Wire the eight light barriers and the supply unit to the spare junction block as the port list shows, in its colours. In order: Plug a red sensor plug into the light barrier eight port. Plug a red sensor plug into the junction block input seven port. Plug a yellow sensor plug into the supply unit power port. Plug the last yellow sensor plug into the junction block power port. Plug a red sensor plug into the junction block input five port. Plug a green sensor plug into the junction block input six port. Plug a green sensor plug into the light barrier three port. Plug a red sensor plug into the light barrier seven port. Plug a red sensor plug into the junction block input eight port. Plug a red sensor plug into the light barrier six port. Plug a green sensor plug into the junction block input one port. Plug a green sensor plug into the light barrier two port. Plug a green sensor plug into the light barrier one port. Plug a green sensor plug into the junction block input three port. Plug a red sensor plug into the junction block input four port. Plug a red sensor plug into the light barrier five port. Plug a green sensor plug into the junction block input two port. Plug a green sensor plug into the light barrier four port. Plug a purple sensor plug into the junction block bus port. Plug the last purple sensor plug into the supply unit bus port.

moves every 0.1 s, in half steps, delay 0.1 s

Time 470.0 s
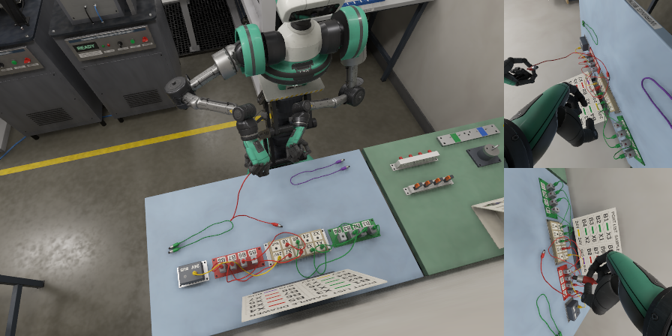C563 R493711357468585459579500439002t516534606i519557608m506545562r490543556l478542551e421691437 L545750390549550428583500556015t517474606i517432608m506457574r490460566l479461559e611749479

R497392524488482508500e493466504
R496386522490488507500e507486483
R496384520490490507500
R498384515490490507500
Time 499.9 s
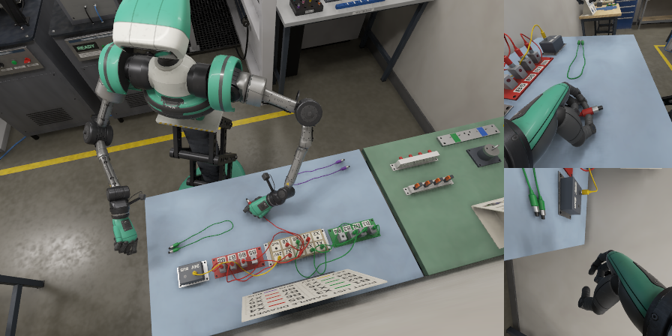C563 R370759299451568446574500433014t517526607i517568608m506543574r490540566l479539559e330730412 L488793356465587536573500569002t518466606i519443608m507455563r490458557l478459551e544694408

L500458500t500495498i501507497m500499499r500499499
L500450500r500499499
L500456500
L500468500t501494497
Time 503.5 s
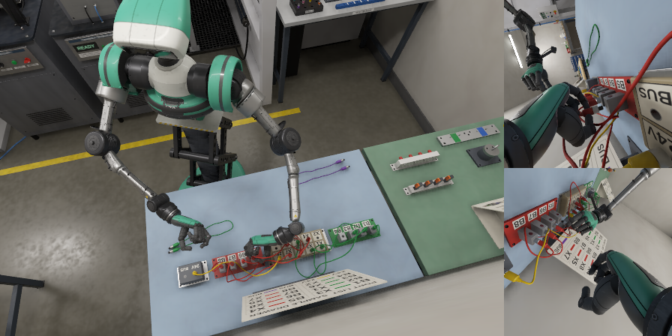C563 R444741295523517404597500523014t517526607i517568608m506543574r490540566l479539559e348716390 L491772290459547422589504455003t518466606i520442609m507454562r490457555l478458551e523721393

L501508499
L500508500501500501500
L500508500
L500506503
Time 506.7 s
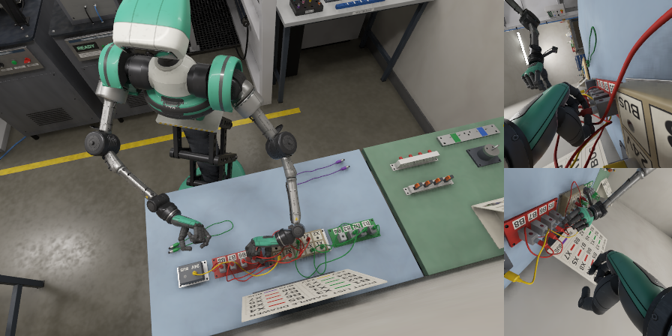C563 R444741295523517404597500523014t517526607i517568608m506543574r490540566l479539559e348716390 L492776291457547423589509456002t516465605i518442608m507454562r489456556l478458551e520723391

R478498520506502500500 L500496500496500493500m500501501
R456496534513506502500 L501498501495500488500t503486492i503515490m500501503r500501502l501501502
R435496547517508504500 L501498501495500488500t502498498i501501496m500502507r500501504l500501503
R415496558522510504500 L501498501496500493500t501507500i499492499m500499508r500503508l501503507
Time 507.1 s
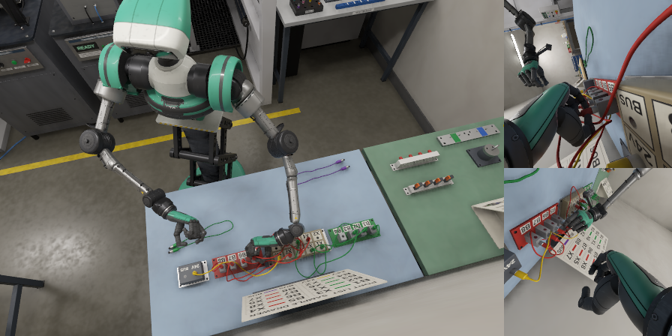C563 R436741301519525405598500520014t517526607i517568608m506543574r490540566l479539559e338716394 L492776291460547421590502456002t517465606i519441608m507456565r490457558l478458552e522722392

R402496561525512504500 L500496500t500508501i498490500m500501509r500501504l500502504
R393494561525512504500 L499490501499500499500t500509502i498491501m500500506r500501503
R389494559525512504500 L499484501t500507501i499496500r500500503l500500502
R388494555527512503500 L494472503499494499500t500505501i500499500r500500502
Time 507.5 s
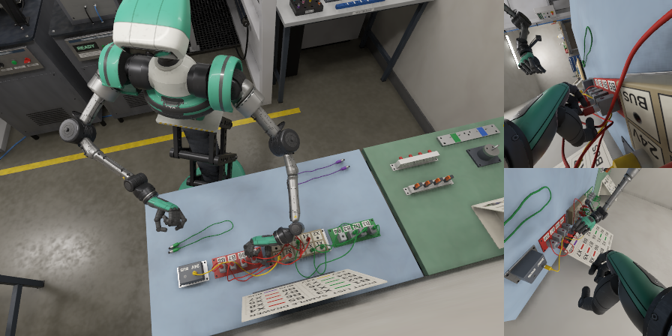C563 R414741314510541410599500512014t517526607i517568608m506543574r490540566l479539559e318708404 L492774291461547421590500456016t517475607i517431608m507456574r490459563l478461557e524722394

R387494553528512502500 L487462506497484500500t499507500i500498500r500500502
R387494553528512502500 L472458511494472503500t499509500i499492500r500500501l501500501
R387494553525512501500 L461458516493462504500t498511505i498487505l501500501
R388492552527514500500 L451460520493454501500t498512512i498484514r500501501
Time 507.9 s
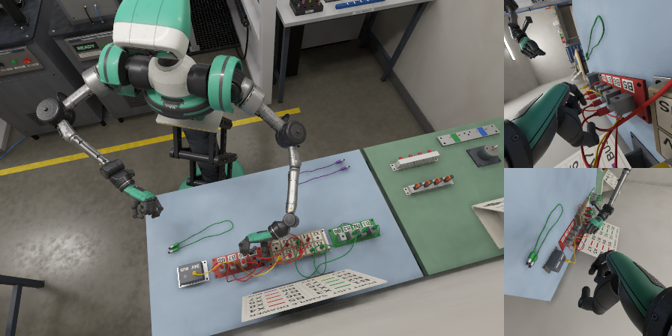C563 R390740325503557418600500503014t517526607i517568608m506543574r490540566l479539559e303694417 L487767292475544414596500473030t517484608i516424609m507456574r490459565l479461559e532718404

R388494549527514500500 L445464522494450500500t499512515i499491514
R407496540523510498500 L448470520496456501500t497508511
R428496530518508500500 L452476516497466503500t496501505i500498503
R439498525516506499500 L457478512499472501500t495495502
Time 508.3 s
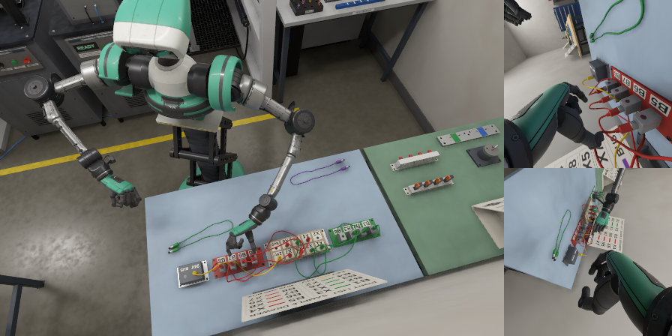C563 R371740335497569428600500495014t517526607i517568608m506543574r490540566l479539559e296686431 L478761296503543410600500503049t516498623i515413623m507456574r490460566l479461559e539708408

R435496526516506499500 L463482512501472501500e508438455
R417496534518508500500 L464482514504460502500t500500499e495474464
R400496541523512498500 L449488521510452502500t501502499e481514466
R388494546524512497500 L438486526514448504500
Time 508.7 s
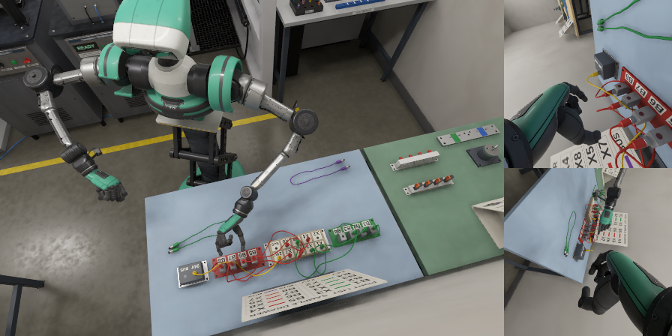C563 R354739342493578438599500489014t517526607i517568608m506543574r490540566l479539559e294683444 L470758300526546415595501530047t514495623i515411624m507456574r490460566l479461559e538702399

R385494549527512497500 L433488527517446507500
R383496549527512497500 L433490527519446512500
R383496546527512494500 L433494525522444515500
R384496547527514494500 L433494525523444520500
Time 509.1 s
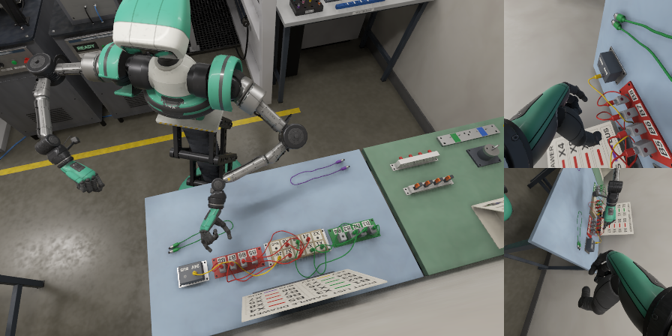C563 R331738352492588454598499481014t517526607i517568608m506543574r490540566l479539559e293681457 L458757306551559437577501564048t515496623i515411624m507456574r490460566l479461559e526716391

R384496547527514494500 L433496525521444524500
R383496549527512494500 L433500525521444529500
R381496547527512494500 L433504525521444535500e401548470
R381496547526512493500 L435508523520444541500
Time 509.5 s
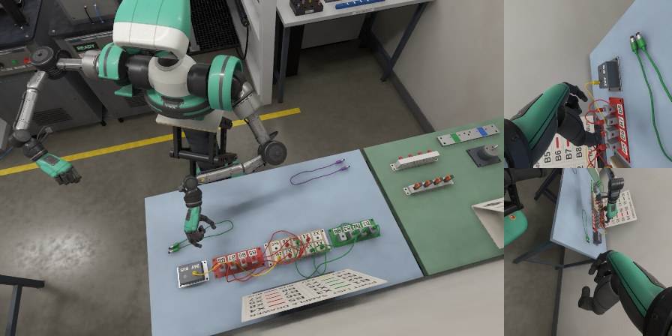C563 R307738363493595471596499473014t517526607i517568608m506543574r490540566l479539559e294680462 L444757313555578470547501588048t515496623i515411624m507456574r490460566l479461559e506728383

R384494547526514493500 L438512523517446546500
R394496544524512494500 L441518524513446550500
R410498537520510495500 L442520522508446554500
R435498526516508497500 L444528521504446558500
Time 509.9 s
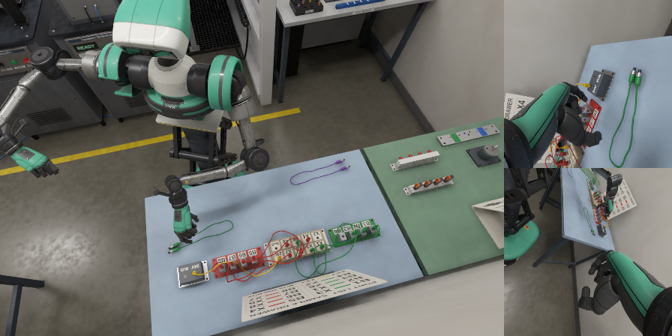C563 R285737373496599487594499465014t517526607i517568608m506543574r490540566l479539559e294680460 L430761319530595496509501600048t515496623i515411624m507456574r490460566l479461559e491736385

R458500516511506498500 L446534521498446564500
R480500507 L452542519491448567500
L458548516483448568500e496542576
L467550514479452564500
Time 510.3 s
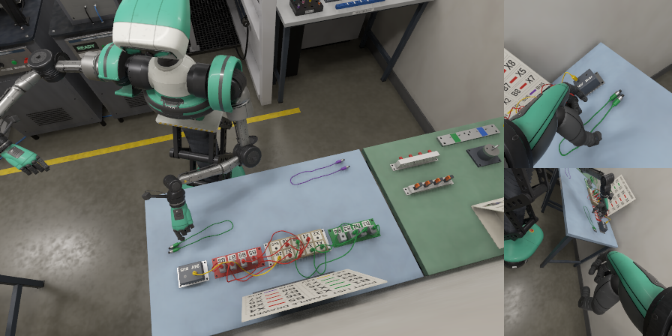C563 R280736375497600491593499462014t517526607i517568608m506543574r490540566l479539559e294680458 L418770322485599494470501595048t515496623i515411624m507456574r490460566l479461559e486745397

R500500500 L475546511478458557500
L484534506481470541500
L490524504486480526500
L494512500492490512500
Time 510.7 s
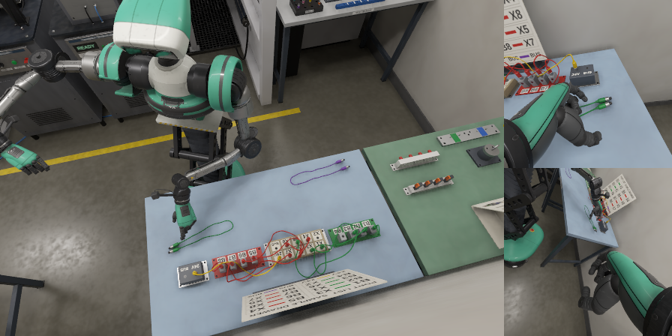C563 R280736375497600492593500462014t517526607i517568608m506543574r490540566l479539559e293680458 L413777323459588475449500586048t515496623i515411624m507456574r490460566l479461559e486750410

hold
hold
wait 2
L493508495500502500500
L484518488500504500500
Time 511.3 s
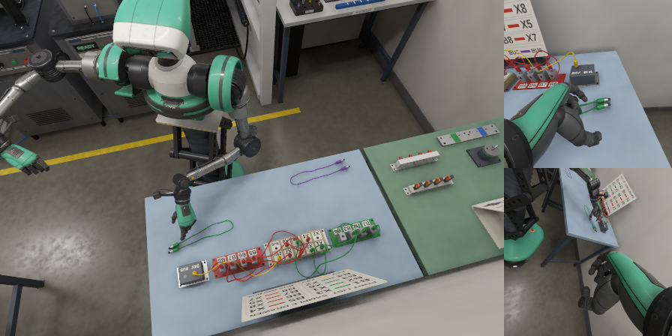C563 R280737375497600492593500462014t517526607i517568608m506543574r490540566l479539559e294680458 L413778323458587473447500585048t515496623i515411624m507456574r490460566l479461559e486750411

L473530479500506500500
L466538474500508500500
L474542480
L487538488500504500500
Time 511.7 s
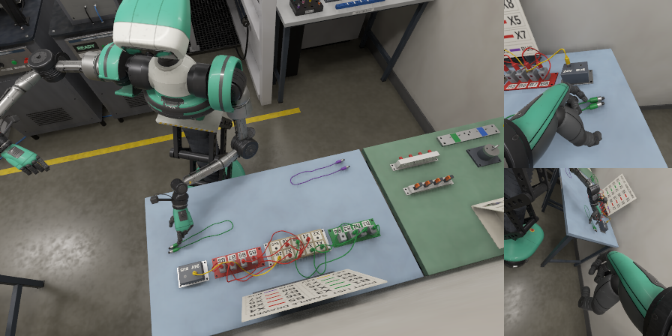C563 R280737375497600492593500462014t517526607i517568608m506543574r490540566l479539559e293680458 L407785319456587475451500587048t515496623i515411624m507456574r490460566l479461559e481750407

L498532491
L505522488
L511512479
L516506473t498499500e508492482
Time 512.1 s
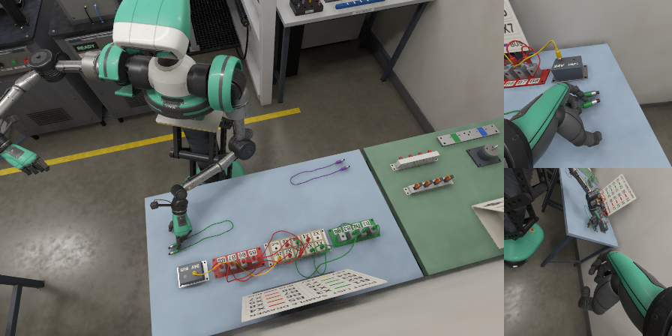C563 R280736375497600492593500462014t517526607i517568608m506543574r490540566l479539559e293680458 L407790316456586476452500588048t516497623i515411624m507456574r490460566l479461559e480749406

L519504470
L519500470t496498500
L515490481t495498500
L510478493t498497498i500502496
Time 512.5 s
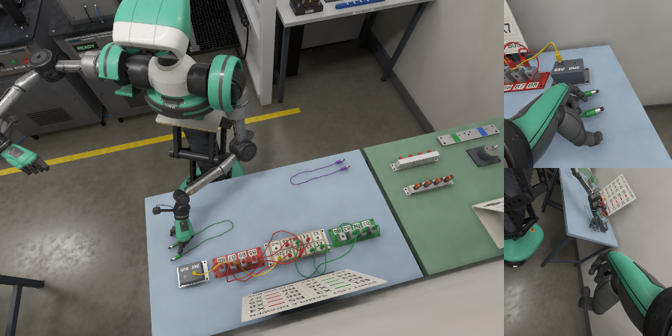C563 R280737375497600492593500462014t517526607i517568608m506543574r490540566l479539559e293680458 L410790310456587476452500588048t515496623i515411624m507456574r490460566l479461559e482748403

L510472505t501495492i500508487
L514472509t503489484i501511485
L519476512t502490486i502510489
L522480513t502489491i502510496
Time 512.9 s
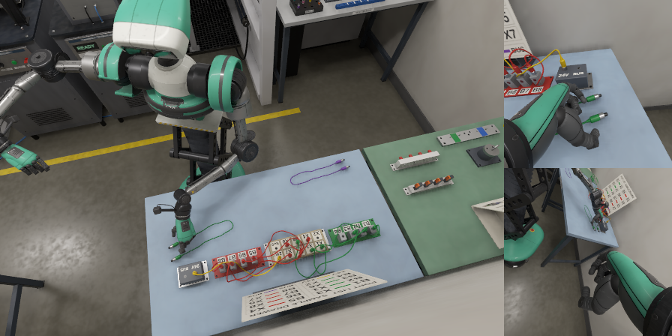C563 R280737375497600492593500462014t517526607i517568608m506543574r490540566l479539559e294680458 L412785311456587476452500588033t516487612i516422610m507456574r490460566l479461559e485748404

L521484511t500495499i500499500
L521486511t501493498i501506498m500500498r500500499l500500499
L515488508t500500499i500503499m500501500r501500500l500501500
L510492505t500498499
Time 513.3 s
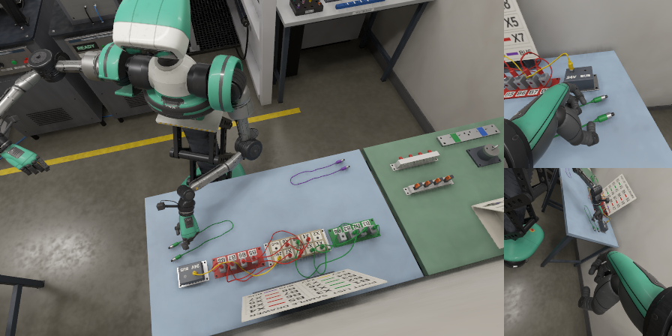C563 R280737375497600492593500462014t517526607i517568608m506543574r490540566l479539559e294680458 L417781314456587476452500588021t517478607i517428607m507456574r490460566l479461559e489748406

Lt500499500m500500501r500500501l500500501
hold
L500500500t501495499i501506499m500500499r499500499l500499499
Lt501489497i502512496m500500497r500500497l501500497
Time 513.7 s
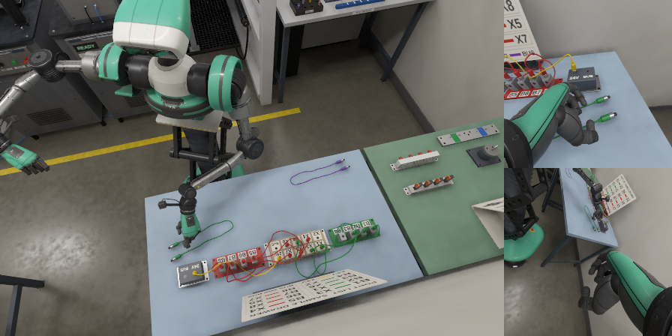C563 R280737375497600492593500462014t517526607i517568608m506543574r490540566l479539559e294680458 L417781314456587476452500588018t517476606i517430607m507456574r490460566l478461560e489748406

Lt500500501i500499500m499500500r500499500l501500500
Lt500503501m500500501r500500501
Lm500500502l500500502
L493506498
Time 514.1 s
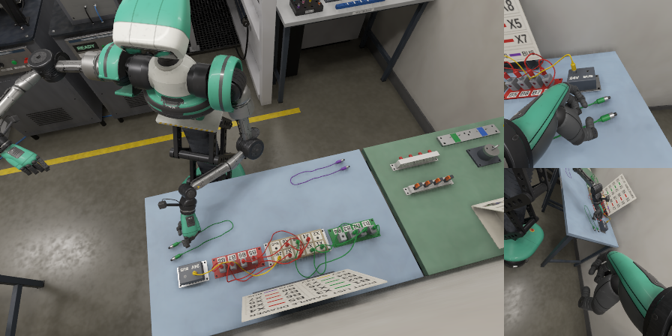C563 R280737375497600492593500462014t517526607i517568608m506543574r490540566l479539559e294680458 L417781314456587476452500588015t517474606i517432607m506457574r490460566l479461559e489748406

L485514495i500499501
L472524490500498500500
L464532487
L461536487
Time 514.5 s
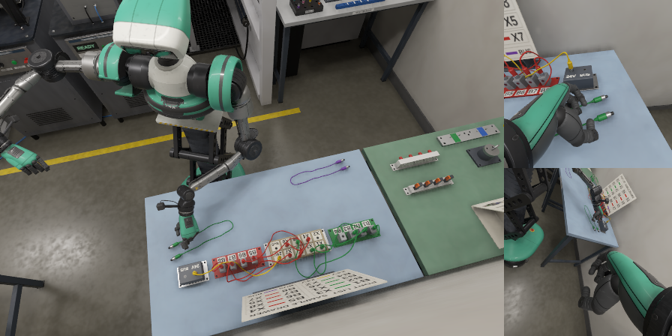C563 R280737375497600492593500462014t517526607i517568608m506543574r490540566l479539559e293680458 L413785313456587476451500587017t517475606i517430608m506457574r490460566l479461560e484748405

L469536490500498500500e472498487
L482532495e488498487
L494528500e501496489
L500522500e508496491
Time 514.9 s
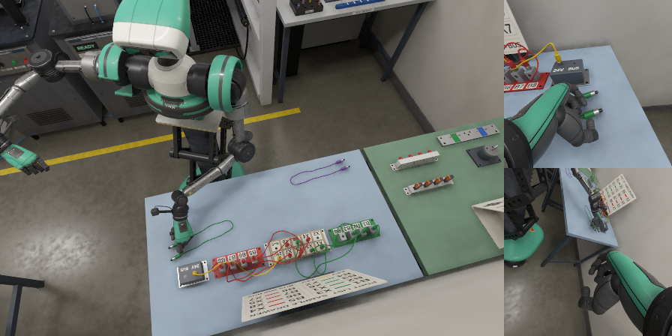C563 R280737375497600492593500462014t517526607i517568608m506543574r490540566l479539559e293680458 L408792311457587475451500587017t517475606i517430608m506457574r490460566l479461560e480748402

L501514499e508494491
Le506498495
hold
hold
